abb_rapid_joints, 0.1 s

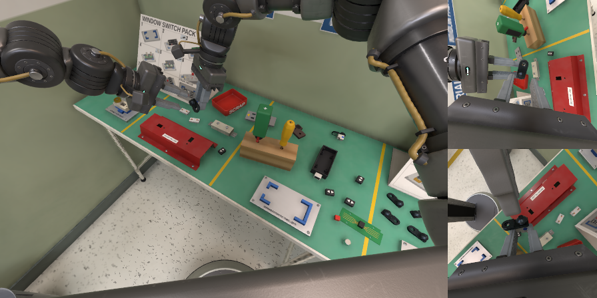R joints 111 3 -115 71 -56 39 -123, 586 11 228, -10 31 -94, 94 34 1, 21. L joints 108 38 -112 112 -24 4 8, 565 65 261, 28 -73 -63, -21 60 -78, 33. Torso joints 720. Base. Head -6 53. Camera 124 -8 607, 60 -7 -80, -11 -99 0
T_ROB_R: MoveAbsJ [111.3,2.5,-114.9,70.6,-55.8,39.3,-122.6], vmax, fine, tool0;
T_ROB_R: g_MoveTo 21.2;
T_ROB_L: MoveAbsJ [108.4,38.2,-111.9,111.6,-24.2,3.9,8.0], vmax, fine, tool0;
T_ROB_L: g_MoveTo 33.5;
Set_torso [719.7];
Set_base [0.0,0.0,0.0];
Set_head [-6.4,53.0];

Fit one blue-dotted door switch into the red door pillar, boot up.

T_ROB_R: g_MoveTo 11.8;
T_ROB_L: MoveAbsJ [107.9,37.5,-111.8,110.9,-24.2,4.1,8.3], vmax, fine, tool0;
